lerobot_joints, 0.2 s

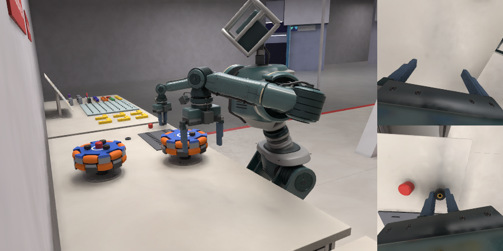R joints 73 84 -82 78 91 -81 -127, 392 -590 19, 0 1 -100, -86 -51 -1, 24. L joints 115 77 -98 119 -77 101 -31, 361 339 173, 0 -1 -100, -96 -27 0, 110. Torso joints 353. Base. Camera 566 1235 480, -17 -95 -26, -98 19 -4
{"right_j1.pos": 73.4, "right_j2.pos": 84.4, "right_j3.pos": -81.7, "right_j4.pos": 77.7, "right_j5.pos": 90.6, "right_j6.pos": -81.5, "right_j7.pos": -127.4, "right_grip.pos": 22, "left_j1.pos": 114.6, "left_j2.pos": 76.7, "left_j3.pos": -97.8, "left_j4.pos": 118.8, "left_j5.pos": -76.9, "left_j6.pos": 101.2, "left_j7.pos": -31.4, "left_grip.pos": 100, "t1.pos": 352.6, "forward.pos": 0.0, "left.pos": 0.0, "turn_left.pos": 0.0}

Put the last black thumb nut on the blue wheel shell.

{"right_j1.pos": 75.8, "right_j2.pos": 85.7, "right_j3.pos": -79.1, "right_j4.pos": 84.9, "right_j5.pos": 89.6, "right_j6.pos": -86.5, "right_j7.pos": -125.5, "right_grip.pos": 0, "left_j1.pos": 114.6, "left_j2.pos": 76.7, "left_j3.pos": -97.8, "left_j4.pos": 118.8, "left_j5.pos": -76.9, "left_j6.pos": 101.2, "left_j7.pos": -31.5, "left_grip.pos": 100, "t1.pos": 352.6, "forward.pos": 0.0, "left.pos": 0.0, "turn_left.pos": 0.0}
